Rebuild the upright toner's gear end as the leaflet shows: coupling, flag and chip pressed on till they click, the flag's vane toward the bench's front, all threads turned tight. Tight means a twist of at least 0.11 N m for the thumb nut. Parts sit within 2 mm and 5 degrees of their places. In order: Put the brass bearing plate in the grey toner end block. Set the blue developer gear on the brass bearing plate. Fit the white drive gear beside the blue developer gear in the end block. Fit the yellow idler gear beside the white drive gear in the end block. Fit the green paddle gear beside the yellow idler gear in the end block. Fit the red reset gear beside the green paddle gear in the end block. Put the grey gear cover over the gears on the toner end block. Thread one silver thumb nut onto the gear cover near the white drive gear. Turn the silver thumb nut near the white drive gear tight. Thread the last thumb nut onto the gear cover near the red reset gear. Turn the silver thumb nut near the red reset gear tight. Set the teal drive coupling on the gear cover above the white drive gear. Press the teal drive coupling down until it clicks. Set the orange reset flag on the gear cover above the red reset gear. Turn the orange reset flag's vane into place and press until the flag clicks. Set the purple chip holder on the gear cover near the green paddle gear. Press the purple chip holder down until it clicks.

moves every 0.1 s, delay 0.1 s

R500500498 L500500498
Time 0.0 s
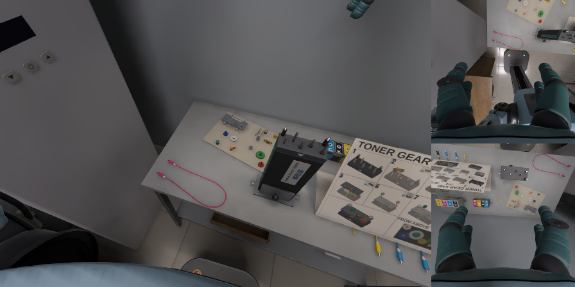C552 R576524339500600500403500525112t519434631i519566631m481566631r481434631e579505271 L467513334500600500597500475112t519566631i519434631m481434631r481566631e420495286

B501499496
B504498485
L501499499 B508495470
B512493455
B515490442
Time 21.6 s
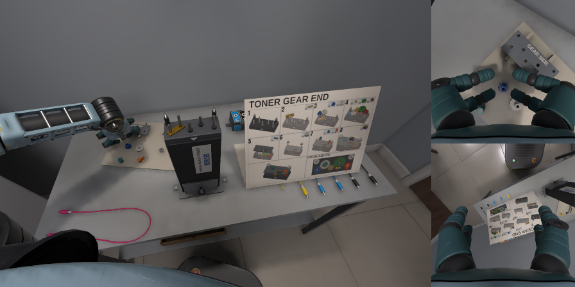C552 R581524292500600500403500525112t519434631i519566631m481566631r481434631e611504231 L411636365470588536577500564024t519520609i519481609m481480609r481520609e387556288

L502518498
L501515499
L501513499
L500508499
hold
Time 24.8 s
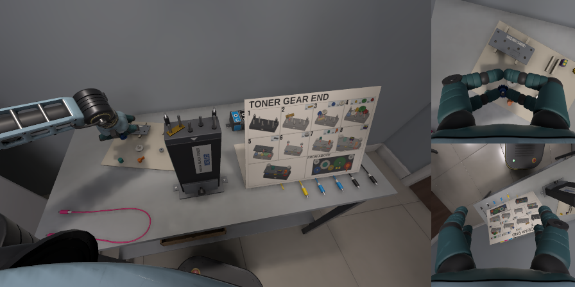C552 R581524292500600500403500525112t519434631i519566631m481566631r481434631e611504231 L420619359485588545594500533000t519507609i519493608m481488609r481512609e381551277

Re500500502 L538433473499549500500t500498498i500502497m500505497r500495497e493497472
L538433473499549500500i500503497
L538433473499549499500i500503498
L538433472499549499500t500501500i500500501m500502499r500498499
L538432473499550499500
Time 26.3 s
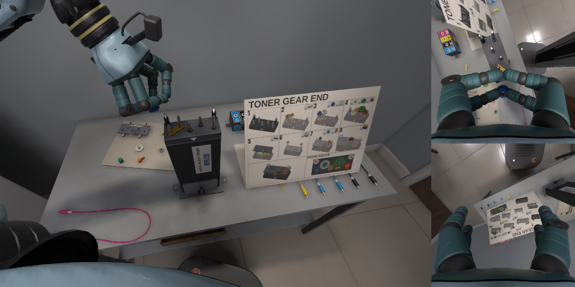C552 R581524292500600500403500525112t519434631i519566631m481566631r481434631e611504231 L480559317544589487472500404000t519507608i519493608m481488609r481512609e393540295

L507515494
L502509497t500501500i500500501m500502499r500498498
L500504499500500499500i500500501
hold
L500500499t500499500i500501499m500503498r500496498
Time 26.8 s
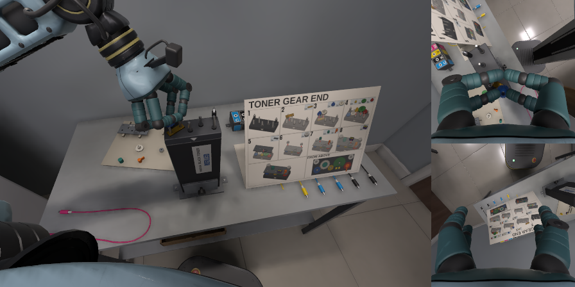C552 R581524292500600500403500525112t519434631i519566631m481566631r481434631e611504231 L483564315544588484466500406000t519508608i519493608m481488609r481512609e393541296

Lt500498499i500503498m500505497r500495497
hold
Lr500495497
L499501499t500499500i500499500m500502499r500498499
L499503499t500499500
L499505499t500500499
L499506499t500500499
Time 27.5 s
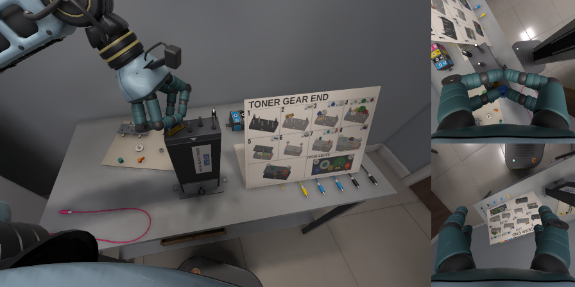C552 R581524292500600500403500525112t519434631i519566631m481566631r481434631e611504231 L483565315544588484466500406000t519507608i519493608m481488609r481512609e393542295

L499506499t500499499i500503498m500504497r500495497
L499506499m500505497
L500506499
L500506499t500500501i500500501m500502498r500498498
L500505499i500499500
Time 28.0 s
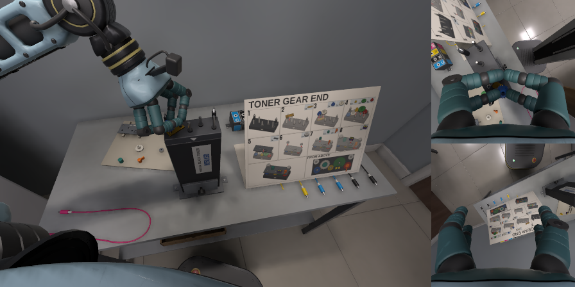C552 R581524292500600500403500525112t519434631i519566631m481566631r481434631e611504231 L483568315544588484466500406000t519507608i519494607m481489609r481512609e392543295

L500505499i500499500m500502499
L500505499t500499499i500501499m500503498r500496498
L500506499t500498498i500503498m500505497r500495497
L500506499
L500505499
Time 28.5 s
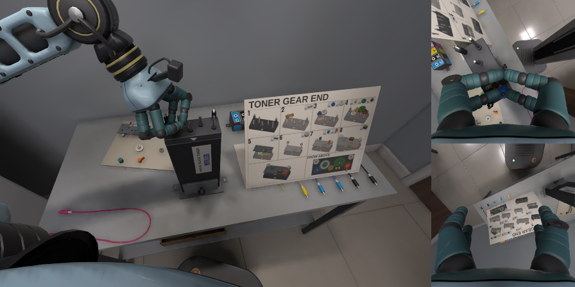C552 R581524292500600500403500525112t519434631i519566631m481566631r481434631e611504231 L483570315544588484466500406000t519507608i519493608m481488609r481512609e392543294

L500503499t500501500i500500501m500502499r500498499
Li500500501
Li500500499
Lt500499500i500501499m500503498r500496498
Lt500498499i500503498m500505497r500495497
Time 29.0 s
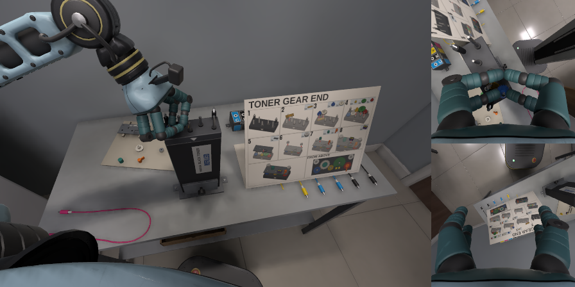C552 R581524292500600500403500525112t519434631i519566631m481566631r481434631e611504231 L483571315544588484466500406000t519507608i519494607m481489609r481512609e391544294

hold
Lt500501500i500499499m500502498r500498498
Lt500507501i500493501m500497500r500502500
Lt500510501i500489501m500494500r500506500
Lt500509501i500490502m500494501
Lr500505500
Lr500502500
hold
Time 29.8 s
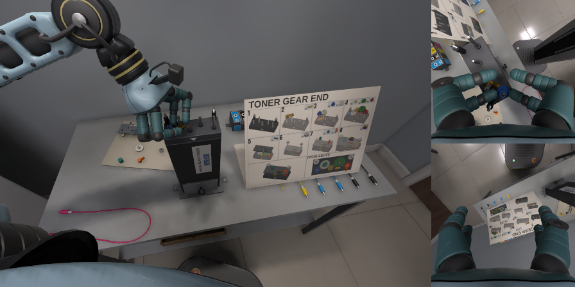C552 R581524292500600500403500525112t519434631i519566631m481566631r481434631e611504231 L483571315544588484466500406018t519517609i519483609m481483609r481517609e391544294

L500498499
L500488499
L499477500
L492466505500498500500
L483464514500496500500t500501500i500498500m500499500r500501500
L467473528500492500500e493495490
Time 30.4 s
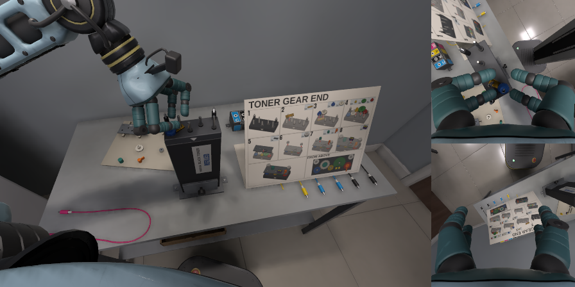C552 R581524292500600500403500525112t519434631i519566631m481566631r481434631e611504231 L481563316544588484467500406020t519518609i519482609m481482609r481518609e392542295

L453489541500488500500t500501500m500499500e487502483
L446514546500484500500t500501500m500499500r500501500e482509476
L447537544500482500500
L454557538500482501500
L461567533501483501500
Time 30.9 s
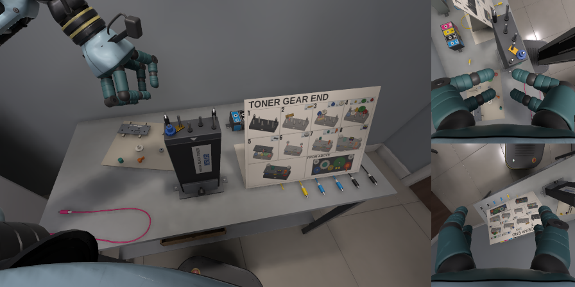C552 R581524292500600500403500525112t519434631i519566631m481566631r481434631e611504231 L462566334548588493486499401023t519520609i519480609m481481609r481519609e386545285

L465572529501483501500
L466574528501483501500
L465574528501483501500
L465575528501483501500
L465574528501484501500
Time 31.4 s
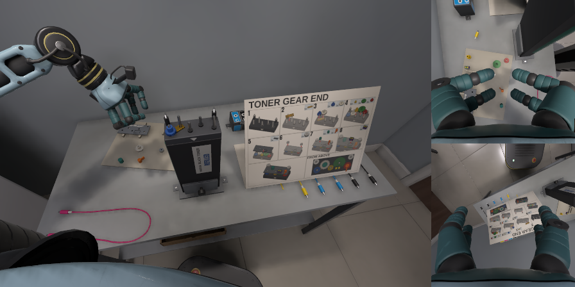C552 R581524292500600500403500525112t519434631i519566631m481566631r481434631e611504231 L449593346548588503508499400023t519520609i519480609m481480609r481520609e382549279

L466574527501484502500
L469572525501485502500
L474567521502486502500
L482553513502490501500
L489538506
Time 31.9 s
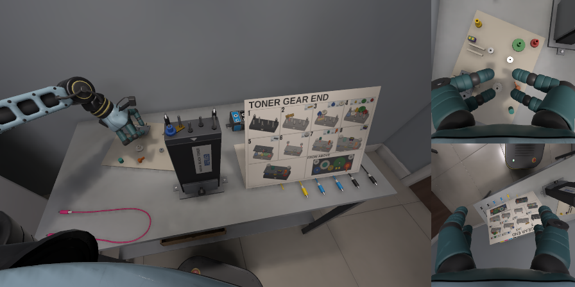C552 R581524292500600500403500525112t519434631i519566631m481566631r481434631e611504231 L436624358545588513530499404023t519520609i519480609m481480609r481520609e384553282

L496522501
L498512499
L500504499
hold
hold
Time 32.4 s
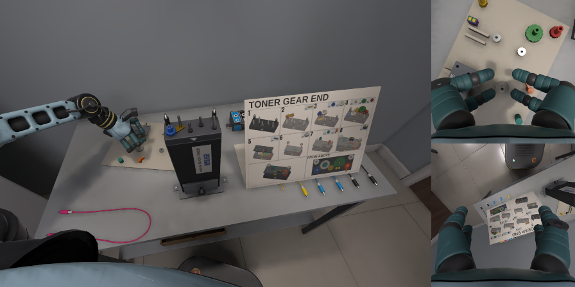C552 R581524292500600500403500525112t519434631i519566631m481566631r481434631e611504231 L433635360544588516534500406023t519520609i519480609m481480609r481520609e385556284

hold
L500506500
L499513500
L499518500
L499518499
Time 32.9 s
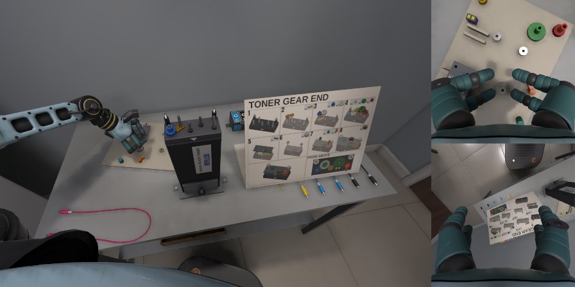C552 R581524292500600500403500525112t519434631i519566631m481566631r481434631e611504231 L433637360544588516534500406023t519520609i519480609m481480609r481520609e386556285

L499516500
L500514499
L500509499
hold
hold
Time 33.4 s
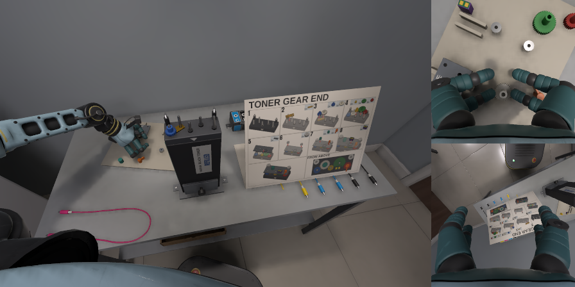C552 R581524292500600500403500525112t519434631i519566631m481566631r481434631e611504231 L432643360544588516534500406023t519520609i519480609m481480609r481520609e387559287

Lt500495500i500505500m500505500r500495500
hold
Lt500495500i500505500m500505500r500495500
Lt500495500i500505500m500505500r500495500
Lt500495500i500505500m500505500r500495500
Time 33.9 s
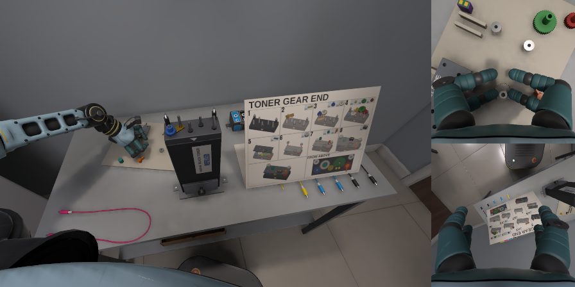C552 R581524292500600500403500525112t519434631i519566631m481566631r481434631e611504231 L432644360544588516534500406013t519514609i519485609m481485609r481515609e387559287

Lt500495500i500505500m500505500r500495500
Lt500495500i500505500m500500499r500501500
Lt500495500i500505500r500501499
Lt500495500i500505500
Lt500500499i500501499m500503498r500497498
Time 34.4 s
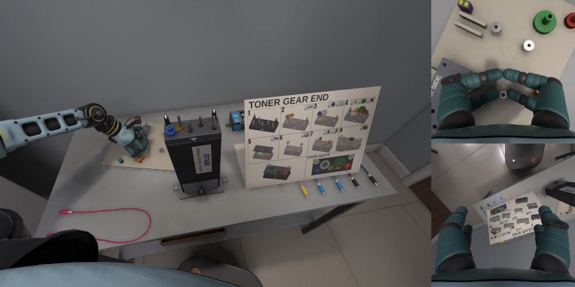C552 R581524292500600500403500525112t519434631i519566631m481566631r481434631e611504231 L432644360544588516534500406000t519507609i519492609m481487609r481514609e387559287

Lt500500498i500501498m500504498r500496498
hold
Lt500498499i500503498m500505498r500495498
Li500502499
Lt500499500m500504499r500496499
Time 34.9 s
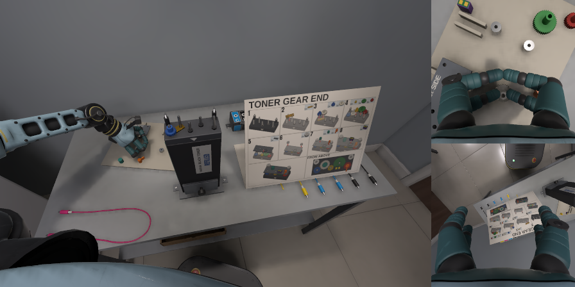C552 R581524292500600500403500525112t519434631i519566631m481566631r481434631e611504231 L432644360544588516534500406000t519506608i519493608m481488609r481512609e387559287

hold
L500497499
L500487499
L501475499
L506460496
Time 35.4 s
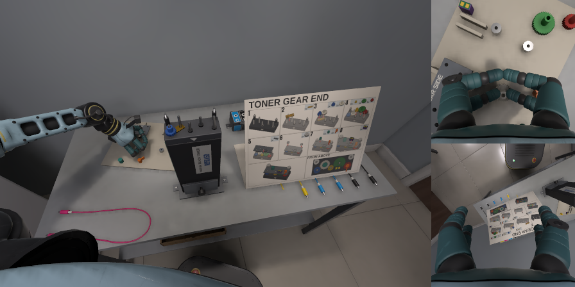C552 R581524292500600500403500525112t519434631i519566631m481566631r481434631e611504231 L432642360544588516534500406000t519506609i519493609m481488610r481512610e387558287

L512448492
L521437486
L528430481
L533425477
L535423476
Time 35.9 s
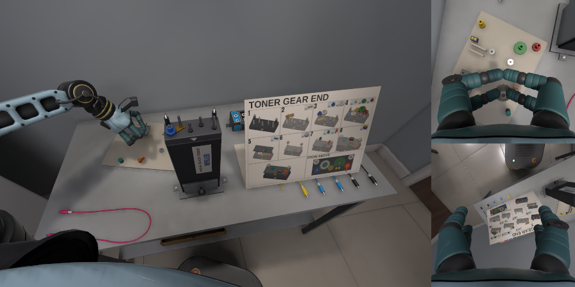C552 R581524292500600500403500525112t519434631i519566631m481566631r481434631e611504231 L439618356544588517535501406000t519506609i519493609m481488610r481512610e383553280

L536422476
L536422476
L535423476
L536423475
L536423475
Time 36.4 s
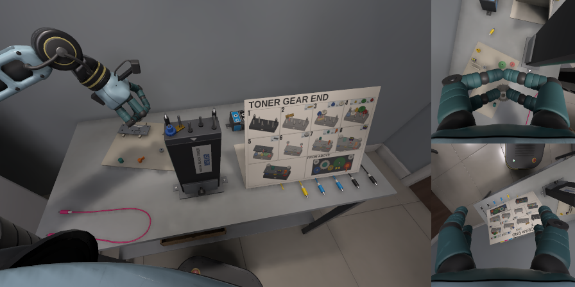C552 R581524292500600500403500525112t519434631i519566631m481566631r481434631e611504231 L454584346544588517535501406000t519506609i519493609m481488610r481512610e382549278

L538424474e516486529
L546435469e520482533
L555450463
L561475459
L559495460
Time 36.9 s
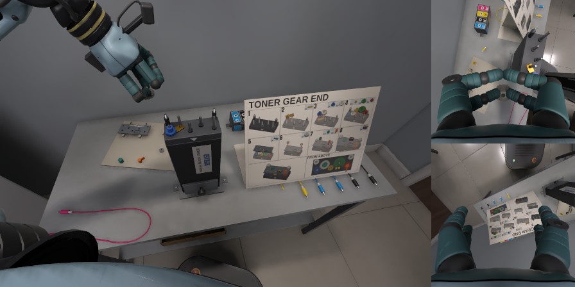C552 R581524292500600500403500525112t519434631i519566631m481566631r481434631e611504231 L476556332543588517535501406000t519506609i519493609m481488610r481512610e390542292

L544511469
L526517481
L511515491
L504509496
L501503498
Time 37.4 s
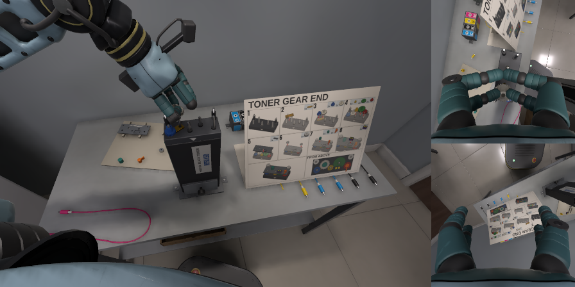C552 R581524292500600500403500525112t519434631i519566631m481566631r481434631e611504231 L488561324544588517535501406000t519506609i519493609m481488610r481512610e395541298

hold
hold
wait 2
L500501499
L500503499
L500504498
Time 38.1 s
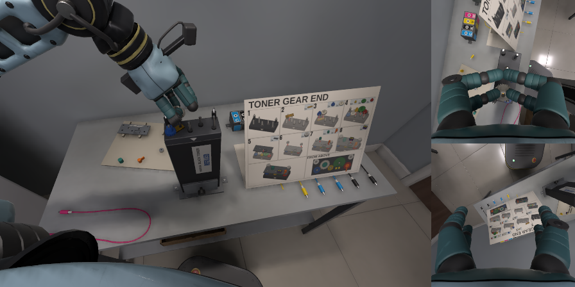C552 R581524292500600500403500525112t519434631i519566631m481566631r481434631e611504231 L488562324544588516534500406000t519506609i519493609m481488610r481512610e395541298

L500505498
L500506499
L500506499
L500506499
L500506499
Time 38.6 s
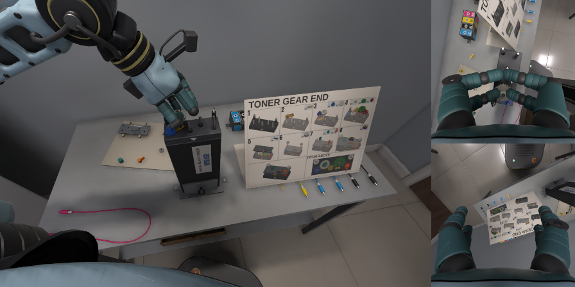C552 R581524292500600500403500525112t519434631i519566631m481566631r481434631e611504231 L488565324544588516534500406000t519506609i519493609m481488610r481512610e394542297

L500506499
L500506499
L500506499
L500506498
L499506498
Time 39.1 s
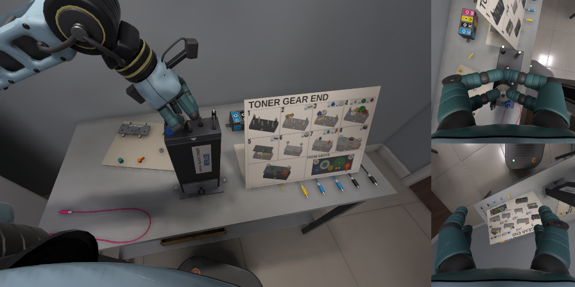C552 R581524292500600500403500525112t519434631i519566631m481566631r481434631e611504231 L488567324544588516534500406000t519506609i519493609m481488610r481512610e394543297

L499505499
L500505499
L500505499
L500506499
L500506499
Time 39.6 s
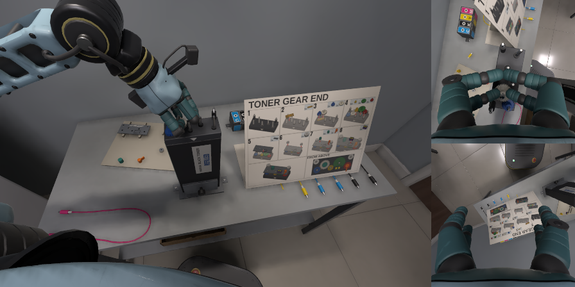C552 R581524292500600500403500525112t519434631i519566631m481566631r481434631e611504231 L488570324544588516534500406000t519506609i519493609m481488610r481512610e393544296

L500505499
hold
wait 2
Lt500500499i500500499m500503498r500497498
Lt500505500i500496500m500499499r500501499
Lt500510500i500491500m500495499r500505499
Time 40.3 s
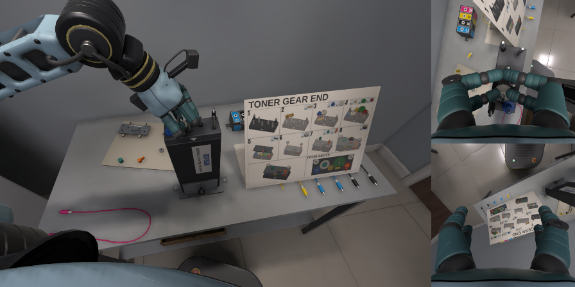C552 R581524292500600500403500525112t519434631i519566631m481566631r481434631e611504231 L488571324544588516534500406000t519507608i519493608m481488610r481512609e393544296

Lt500510501i500490501m500494500r500506500
Lm500494500r500505500
Lr500504500
hold
Lm500499500r500501500
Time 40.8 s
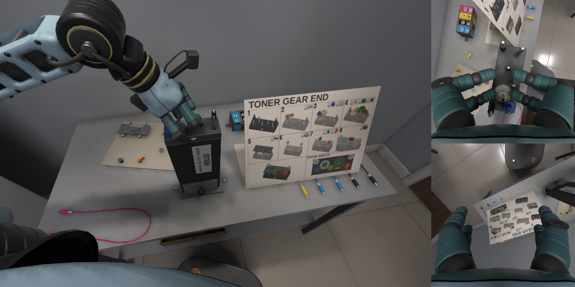C552 R581524292500600500403500525112t519434631i519566631m481566631r481434631e611504231 L488571324544588516534500406019t519517609i519482609m481481609r481519609e393544296

L500494499m500501500r500499500
L500483499
L499471504t500501500r500499500
L497462513
L492467531500499500500t500502500i500498500m500499500r500502500e509489508
L487479552500497500500
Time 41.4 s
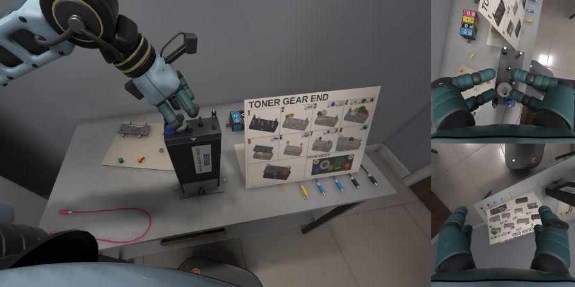C552 R581524292500600500403500525112t519434631i519566631m481566631r481434631e611504231 L488564325544588516534500406020t519518609i519482609m481482609r481518609e395542298

L484502565500496500500m500498500
L484526567501495500500m500499500
L485549560501495500500
L487563552501495500500
L488570545501495500500
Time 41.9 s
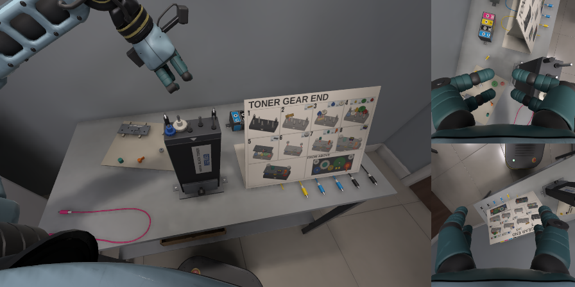C552 R581524292500600500403500525112t519434631i519566631m481566631r481434631e611504231 L482566350544588517539499408023t519520609i519480609m481481609r481520609e398544301

L489574542502496500500
L489575542502496501500e508520507
L489575542502496501500e512518510
L489574542501495500500e516522511
L489574541502495500500e520524513
